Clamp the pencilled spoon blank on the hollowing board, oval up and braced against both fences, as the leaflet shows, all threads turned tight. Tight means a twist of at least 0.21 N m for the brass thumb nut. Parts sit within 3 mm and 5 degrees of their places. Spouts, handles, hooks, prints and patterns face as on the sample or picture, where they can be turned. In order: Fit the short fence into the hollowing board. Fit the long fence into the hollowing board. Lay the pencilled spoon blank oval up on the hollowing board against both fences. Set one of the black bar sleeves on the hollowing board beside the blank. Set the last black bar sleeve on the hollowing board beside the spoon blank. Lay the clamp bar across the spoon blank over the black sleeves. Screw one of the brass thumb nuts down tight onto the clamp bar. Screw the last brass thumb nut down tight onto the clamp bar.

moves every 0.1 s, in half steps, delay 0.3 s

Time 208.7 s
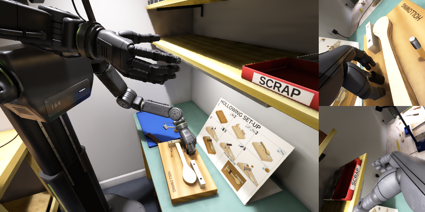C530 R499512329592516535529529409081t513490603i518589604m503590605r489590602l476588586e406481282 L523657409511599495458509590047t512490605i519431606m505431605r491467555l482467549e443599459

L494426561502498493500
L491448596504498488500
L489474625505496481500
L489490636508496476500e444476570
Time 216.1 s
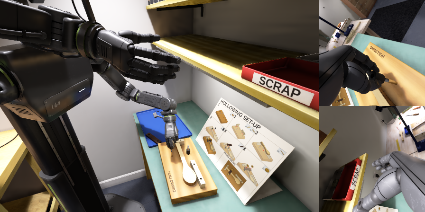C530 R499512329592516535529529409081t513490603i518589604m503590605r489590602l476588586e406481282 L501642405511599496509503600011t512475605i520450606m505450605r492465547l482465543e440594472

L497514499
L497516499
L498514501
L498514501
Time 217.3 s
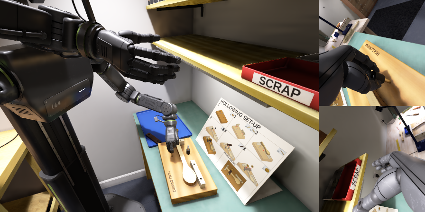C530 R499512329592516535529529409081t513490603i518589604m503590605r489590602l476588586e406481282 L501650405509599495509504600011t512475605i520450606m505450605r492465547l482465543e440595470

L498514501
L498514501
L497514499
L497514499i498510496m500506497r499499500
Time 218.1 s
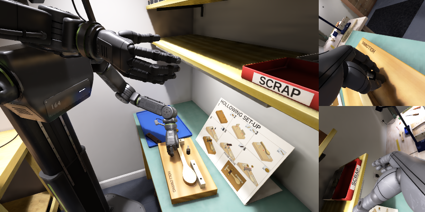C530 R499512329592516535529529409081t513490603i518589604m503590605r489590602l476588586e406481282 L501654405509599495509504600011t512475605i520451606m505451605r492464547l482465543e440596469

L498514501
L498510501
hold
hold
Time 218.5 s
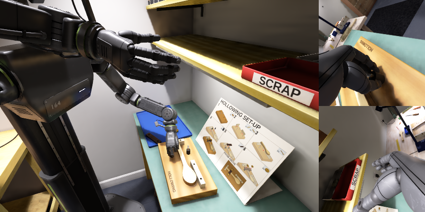C530 R499512329592516535529529409081t513490603i518589604m503590605r489590602l476588586e406481282 L501657405509599495509504600011t512475605i520451606m505451605r491464547l482465543e440596468

hold
hold
L498500501
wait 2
L498500501
Lt502492498i499505498m500503499
Lt500499500i500501500m500501500
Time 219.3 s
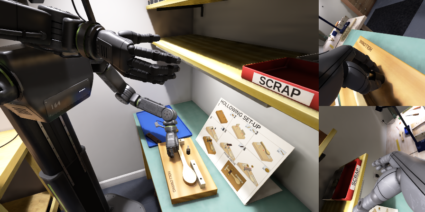C530 R499512329592516535529529409081t513490603i518589604m503590605r489590602l476588586e406481282 L501658405510599495509504600011t511475605i521451606m505451605r491464547l482465543e440597467

L499502503t500501500i500499500m500499500
Lt500501500i500499500m500498500
Lt500502500i500498500m500498500
Lt500502500i500498500m500497500
Lt500506500i499490499m500492500r500501502l500500501
Lt501511500i500484499m500487500r500502503l500501503
Lt501509499i499487499r500502506l501502503
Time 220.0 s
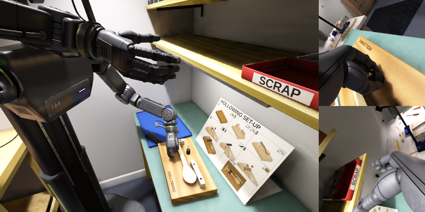C530 R499512329592516535529529409081t513490603i518589604m503590605r489590602l476588586e406481282 L501658405509599495509504600015t511477605i521449606m505449605r491464547l482465543e440597467

Lt501505500m501493500l501501504
Li499499500l500500503
Lr500500502
Lm500499500r500500502
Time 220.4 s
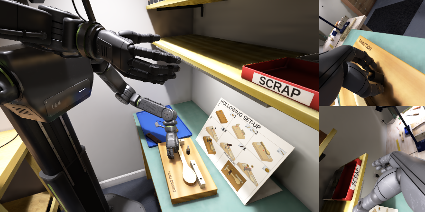C530 R499512329592516535529529409081t513490603i518589604m503590605r489590602l476588586e406481282 L501658406509599495509504600039t512487604i520434605m505436605r491466551l482467546e440597467

Ll500500501
L498488501
L497468499
L496442500l501500501
L490414502
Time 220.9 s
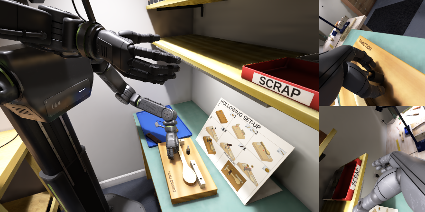C530 R499512329592516535529529409081t513490603i518589604m503590605r489590602l476588586e406481282 L501658405509599495509504600040t512487605i520434605m505434605r491466555l481467549e440597467

L474406510499506498500
L445418528499518492500
L415444546499532486500l500501500
L400470563501540480500e435454586
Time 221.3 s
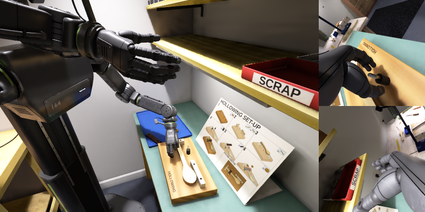C530 R499512329592516535529529409081t513490603i518589604m503590605r489590602l476588586e406481282 L501651405510599495509504600040t512487605i520434605m505434605r491466555l482467550e440595470

L396492575503544480500
L404506590507546480500
L416516602511546485500
L433522613516548492500
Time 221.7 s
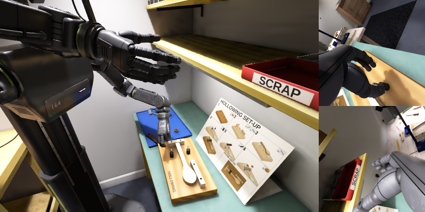C530 R499512329592516535529529409081t513490603i518589604m503590605r489590602l476588586e406481282 L491640411515599493521503598040t512487605i520434605m505434605r491466555l482467550e434590482

L451528621515548500500
L469534624510548509500e514446540
L486544622503546514500e527462526
L498554608497544514500e543476511
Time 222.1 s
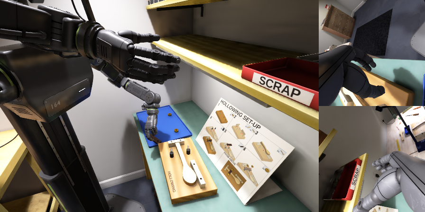C530 R499512330592516535529529409081t513490603i518589604m503590605r489590602l476588586e406481282 L477642426523597494545495589040t512487605i520434605m505434605r491466555l482468550e426579495

L503562589494540511500e554486500
L505564562494528507500e548500490
L503556540497518503500e533512485
L501538519
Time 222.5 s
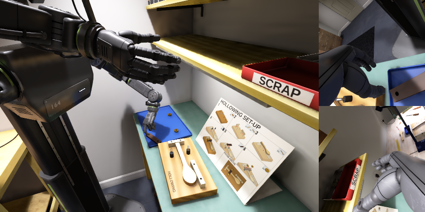C530 R499512330592516535529529409081t513490603i518589604m503590605r489590602l476588586e406481282 L473650446515598490568497573040t512487605i520434605m505434605r491466555l482468550e431571500

hold
hold
hold
hold
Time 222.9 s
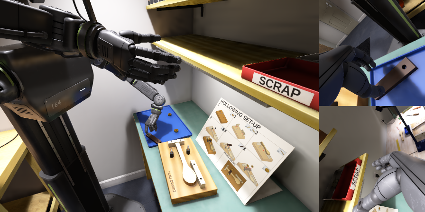C530 R499513330592516535529529409081t513490603i518589604m503590605r489590602l476588586e407481282 L474658453512598487575500566040t512487605i520434605m505434605r491466555l482468550e434572498

hold
L499514498
L499530498500498500500
L499542496
L499546498
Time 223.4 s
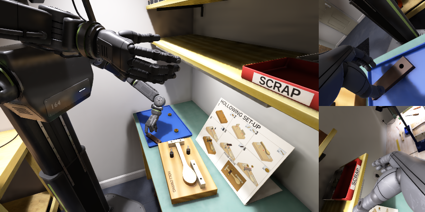C530 R499512330592516535529529409081t513490603i518589604m503590605r489590602l476588586e406481282 L474659453512598487576500565040t512487605i520434605m505434605r491466555l482468550e435573498

L497544499
L497536499
hold
L497510499
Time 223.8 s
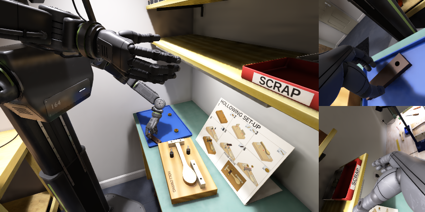C530 R499512330592516535529529409081t513490603i518589604m503590605r489590602l476588586e406481282 L474664453511598487575500566040t512487605i520434605m505434605r491466555l482468550e435577495

hold
hold
hold
Lt500496499i500502500m500503500
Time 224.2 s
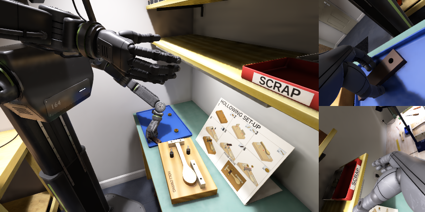C530 R499512330592516535529529409081t513490603i518589604m503590605r489590602l476588586e406481282 L474669453512598487575500566040t512487605i520434605m505434605r491466555l482468550e435580492

Lt500494499i500505500m500505500
Lt500495500
Lt500496500i500505500m500505500
Lt500497500i500504500m500505500
Lt500496500i500504500m500505500
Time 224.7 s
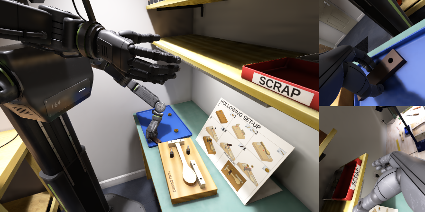C530 R499512330592516535529529409081t513490603i518589604m503590605r489590602l476588586e406481282 L474669453512598487575500566033t512483604i520437605m505438605r491466555l482468550e435580492

Lt500501500i500504500m500499500
Lt500497500i500501500m500501500
Lt501490498i500503499m500504498r500500499l500499499
Lt502483496i499505499m500508498r500500497l501500498
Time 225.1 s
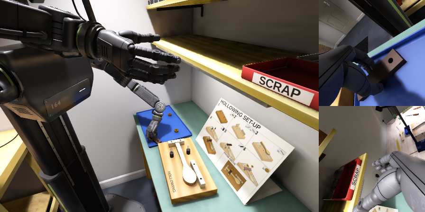C530 R499512330592516535529529409081t513490603i518589604m503590605r489590602l476588586e406481282 L474669453512598487575500566027t513482605i520441605m505442605r491466555l482468550e435580492

Lt502483495i499507498m500508497
Lt501483495i499509498m499509497l501499498
Lt501484496r500500498l501500498
Lr500500498
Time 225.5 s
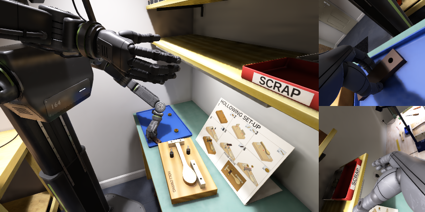C530 R499512330592516535529529409081t513490603i518589604m503590605r489590602l476588586e406481282 L474669453512598487575500566025t513480604i520441605m506442605r491466553l482467548e435580492

Lm500509497r500500498l500500498
hold
Lr500500498l500500498
L497496499
L497480499
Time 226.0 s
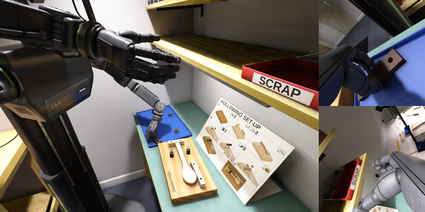C530 R499512330592516535529529409081t513490603i518589604m503590605r489590602l476588586e406481282 L474669453512598487575500566025t513480604i520442605m505442605r492466551l482467546e435580492

L499460498r500499498l500499499
L505434491500494500500
L514418481501488497500
L523416465504474494500
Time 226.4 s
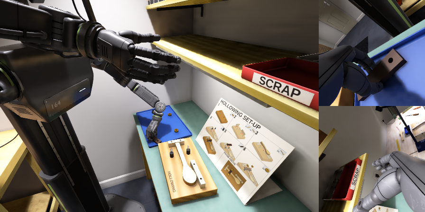C530 R499512330592516535529529409081t513490603i518589604m503590605r489590602l476588586e406481282 L474668453512598487575500566025t513480604i520442605m505442605r492466549l482467544e435579493

L533422453505464491500
L541432441504456490500
L549440433502452488500
L552450426497450488500
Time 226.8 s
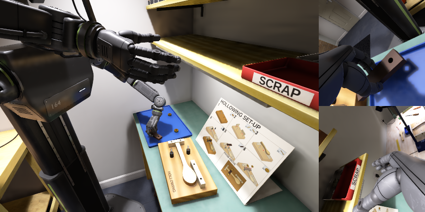C530 R499512330592516535529529409081t513490603i518589604m503590605r489590602l476588586e407481282 L477656450514598490569497572025t513480604i520442605m505442605r492466548l482466543e434572499

L557458421494448490500
L561464420489448494500
L563466419486448497500
L563470419486450501500
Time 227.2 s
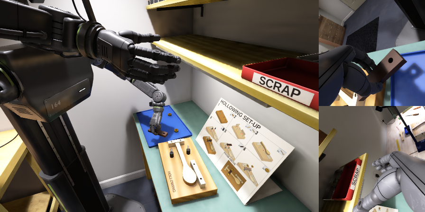C530 R499512330592516535529529409081t513490603i518589604m503590605r489590602l476588586e406481282 L485647439522597496548493587025t513480604i520442605m505442605r492466548l482466543e435572498

L564472417487450505500
L566476416492450507500
L566480416496448510500
L565490419499450509500
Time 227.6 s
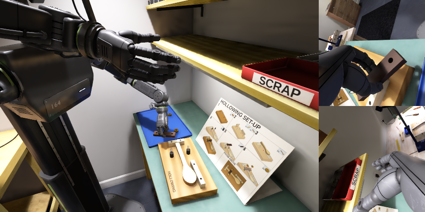C530 R499512330592516535529529409081t513490603i518589604m503590605r489590602l476588586e406481282 L496642427524597497522498598025t513480604i520442605m505442605r492466548l482466543e437579492

L560500423501454508500
L547514439501468504500
L532524455501480502500
L518522476
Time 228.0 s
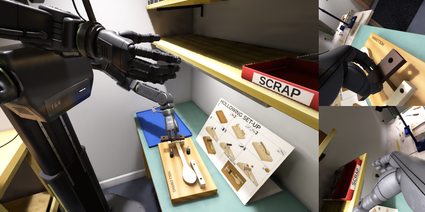C530 R499512330592516535529529409081t513490603i518589604m503590605r489590602l476588586e406481282 L505640416520598500498501600025t513480604i520442605m505442605r492466548l482466543e441585484

hold
hold
hold
hold
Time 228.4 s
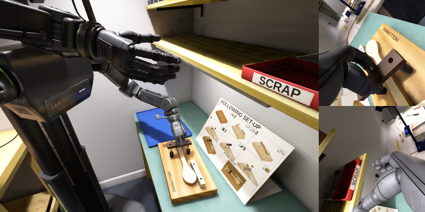C530 R499513329592516535529529409081t513490603i518589604m503590605r489590602l476588586e406481282 L512643407517598503483500599025t513480604i520442605m505442605r492466548l482466543e445591475

hold
L497500499
L497504499
L497508499498502501500
L498510501
L498510501
